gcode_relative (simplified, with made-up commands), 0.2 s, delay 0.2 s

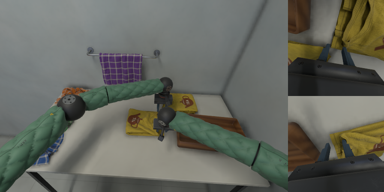R 677 -374 51, 34 0 -94, 0 100 0, 39. L 842 -379 53, 0 0 -100, 0 100 0, 39. Base. Camera 146 -283 745, 77 3 -64, 5 -100 2

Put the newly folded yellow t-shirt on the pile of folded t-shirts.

T1 G91 G1 X-0.6 Y4.7 Z-0.4
T2 G91 G1 X-0.5 Y-0.2 Z0.5
